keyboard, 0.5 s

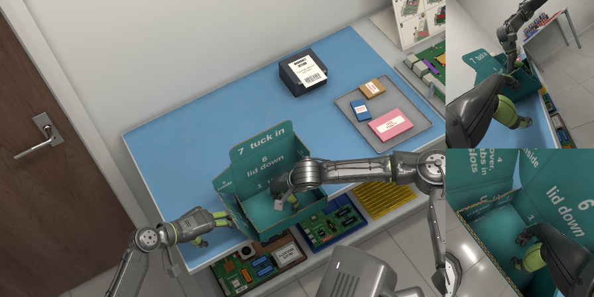R 6 1359 696, 16 98 -14, -71 21 67, 31, tips 14 24 124, 24 70 125, 6 70 125, -10 40 66, -22 39 59. L -187 1298 587, 33 93 19, -80 38 -46, 72, tips 15 -5 125, 23 -91 125, 6 -93 126, -10 -40 66, -21 -39 60. Base. Camera 2231, -11 83 55, 99 13 0

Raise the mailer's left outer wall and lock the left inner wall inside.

R> z8 L> d41 r20 w21 i3 l5 x45 thumb 1 -29 -5 index -1 19 -1 middle 0 18 -3 ring 0 -1 -2 little 0 0 -2
